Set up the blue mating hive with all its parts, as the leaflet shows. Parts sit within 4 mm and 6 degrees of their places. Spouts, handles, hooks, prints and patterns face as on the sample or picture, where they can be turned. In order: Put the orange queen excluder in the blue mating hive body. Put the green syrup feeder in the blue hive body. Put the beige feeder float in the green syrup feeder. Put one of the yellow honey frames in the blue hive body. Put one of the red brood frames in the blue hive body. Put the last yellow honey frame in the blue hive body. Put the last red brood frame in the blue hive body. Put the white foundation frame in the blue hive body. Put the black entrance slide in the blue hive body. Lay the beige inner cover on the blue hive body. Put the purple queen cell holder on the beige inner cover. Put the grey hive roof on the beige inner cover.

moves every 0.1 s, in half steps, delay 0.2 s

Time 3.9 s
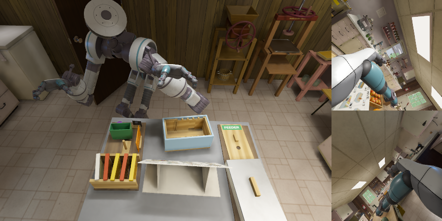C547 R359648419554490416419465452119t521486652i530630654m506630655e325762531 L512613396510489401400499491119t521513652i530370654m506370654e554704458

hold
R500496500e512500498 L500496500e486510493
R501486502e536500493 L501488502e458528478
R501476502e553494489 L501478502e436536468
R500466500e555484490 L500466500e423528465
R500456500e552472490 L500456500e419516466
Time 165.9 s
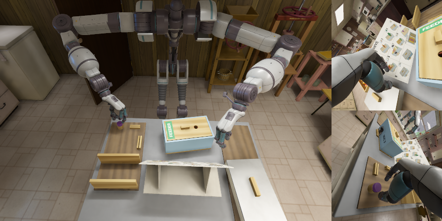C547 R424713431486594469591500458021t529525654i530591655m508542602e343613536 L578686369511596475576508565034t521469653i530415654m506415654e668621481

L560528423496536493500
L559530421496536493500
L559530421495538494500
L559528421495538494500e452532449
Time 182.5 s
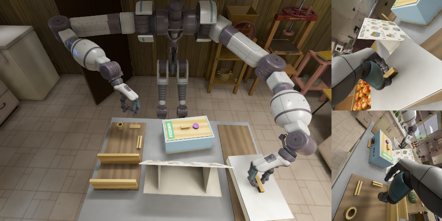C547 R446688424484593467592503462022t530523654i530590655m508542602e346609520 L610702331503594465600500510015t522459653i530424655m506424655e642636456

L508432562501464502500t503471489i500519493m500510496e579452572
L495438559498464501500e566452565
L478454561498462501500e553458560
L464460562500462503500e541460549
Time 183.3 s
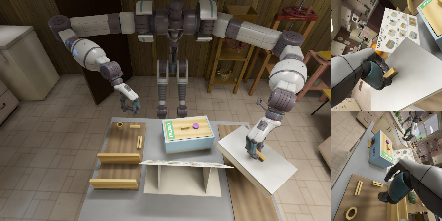C547 R447688425484593467592503462022t530523654i530590655m508542602e346609520 L601678357522593471580500560015t522459653i531424655m505423655e669615482

L411496562500462500500
L411494559500462500500e477500470
L411494559500462500500e472500461
L411494559500462500500e460502450
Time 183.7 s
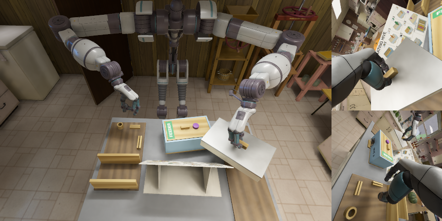C547 R447688425484593467592503462022t530523654i530590655m508542602e346609520 L586677369528593477562500578015t522459653i531424655m505423655e668615481

L413498561500462500500e450508440
L413492558500462500500e442504434
L413498561503462500500e431508428
L411494559502462499500e420506424
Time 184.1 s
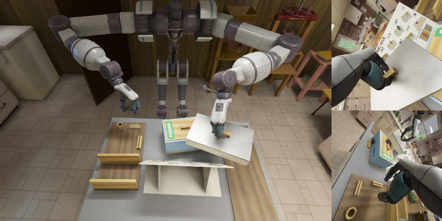C547 R447688425484593467592503462022t530523654i530590655m508542602e346609520 L565676383533593487535501594015t522459653i531424655m505423655e658616467

L410494561502462499500e408506423
L411496562502462499500e401510424
L414498560502464499500e397512428
L420502554502466499500e396498433
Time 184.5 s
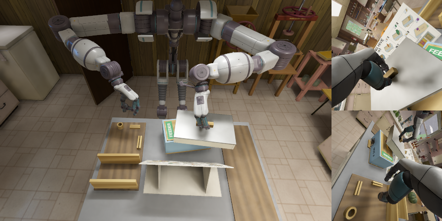C547 R446688425484593467592503462022t530523654i530590655m508542602e346609520 L546675396535594497508501600015t522459653i531424655m505423655e640618452

L437512543502474499500e412480449
L456524529503482497500e436474465
L479526515e463478481
L494518505e482482491
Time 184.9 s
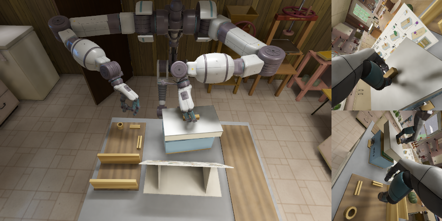C547 R446688425484593467592503462022t530523654i530590655m508542602e346609520 L533677405535593503489501599015t522459653i531424655m505423655e626617442

L500510503e492480496
L501506502e496480498
Le497484500
hold
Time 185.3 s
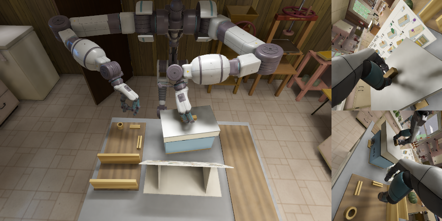C547 R447688425484593467592503462022t530523654i530590655m508542602e346609520 L531681406536593505487500599015t522459653i531424655m505423655e621613440

L500498500500498500500
hold
hold
L498508501498500501500
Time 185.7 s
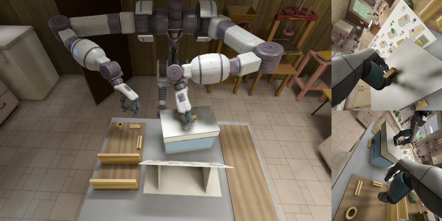C547 R446688425484593467592503462022t530523654i530590655m508542602e346609520 L531681406536593505486500599015t522459653i531424655m505423655e621611440

L498516501496500501500
L500522503496500501500
L500522500496500501500
L500522500
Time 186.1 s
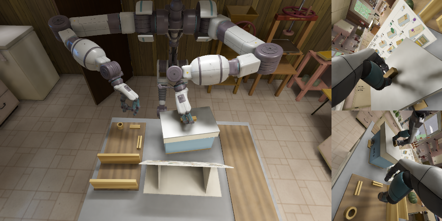C547 R446688425484593467592503462022t530523654i530590655m508542602e346609520 L531683406536593503486502599015t522459653i531424655m505423655e621612440

L500520500m501511495
L500516500
L500512500
L498506501
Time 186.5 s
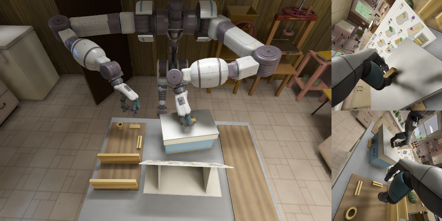C547 R446688425484593467592503462022t530523654i530590655m508542602e346609520 L531688406535594502486503599015t522459653i531424655m506424655e620616440

L498502501
hold
hold
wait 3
L500500500t501485496i499510497m500506498
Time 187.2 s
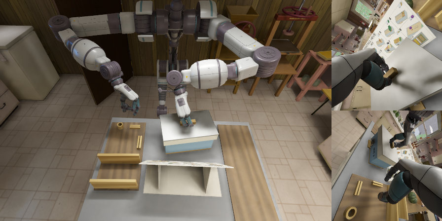C547 R446688425484593467592503462022t530523654i530590655m508542602e346609520 L531689406535594502486503599015t522460653i531424655m506423655e620617440

Lt500499500i500501500m500501500
Lt500501500i500499500m500499500
hold
Lt500500499i500499499m500499499
Li500499500
Lt500504500i500495500m500495500
Lt500509500i500492500m500493500
Lt500510500i499492500m500492500
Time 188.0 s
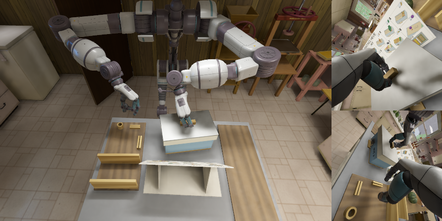C547 R446688425484593467592503462022t530523654i530590655m508542602e346609520 L531689406535594502486503599021t522462653i531421655m506421655e620617440

Lt500506500
hold
hold
hold
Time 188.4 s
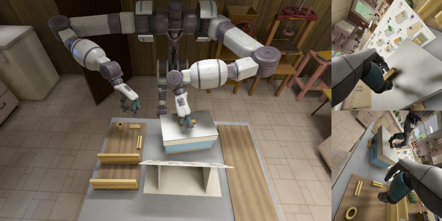C547 R446688425484593467592503462022t530523654i530590655m508542602e346609520 L531689406535594502486503599038t522472653i530413655m506413655e620617440

hold
L500494500e502490499
L500486500e502484499
L503470500e507480502
L504452502e508464504
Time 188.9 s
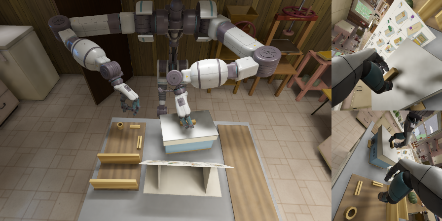C547 R447688425484593467592503462022t530523654i530590655m508542602e346609520 L531688406535594502486503599039t521472653i530413655m506412655e620615439

L521440506e518432509
L547436512e546426524
L572446520e570452540
L589460524e588474554
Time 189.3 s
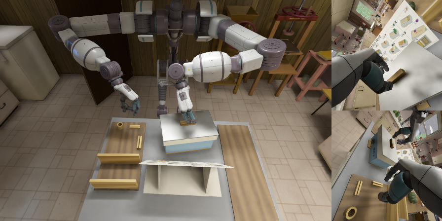C547 R446688425484593467592503462022t530523654i530590655m508542602e346609520 L534678407535594502486503599039t521472653i530413655m506412655e622607440

L597474528e591484561
L597476528e592486569
L590480526e589492571
L579476522e577490569
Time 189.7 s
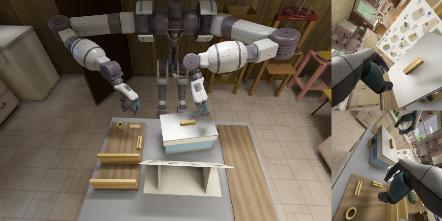C547 R447688425484593467592503462022t530523654i530590655m508542602e346609520 L555670414535594502486503599039t521472653i530413655m506412655e645599455

L562484518502500499500e558494556
L542490512
L521494506
hold
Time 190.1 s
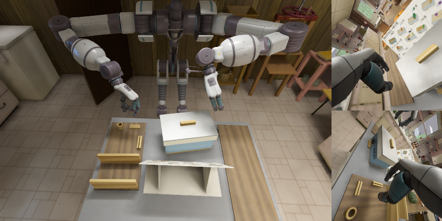C547 R447688425484593467592503462022t530523654i530590655m508542602e346609520 L569666418535594502487503599039t521472653i530413655m506412655e657598468

hold
L499500498
hold
hold
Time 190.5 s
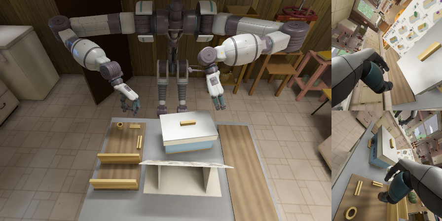C547 R446688425484593467592503462022t530523654i530590655m508542602e346609520 L570666418535594502486503599039t521472653i530413655m506412655e658598469

hold
hold
hold
hold
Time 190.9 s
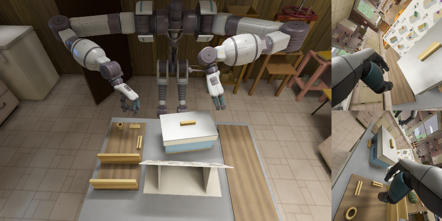C547 R447688425484593467592503462022t530523654i530590655m508542602e346609520 L570666418535594502486503599039t521472653i530413655m506412655e658598469

hold
hold
hold
hold
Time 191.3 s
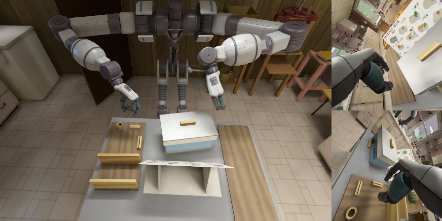C547 R446688425484593467592503462022t530523654i530590655m508542602e346609520 L570666418535594502486503599039t521472653i530413655m506412655e658598469

done
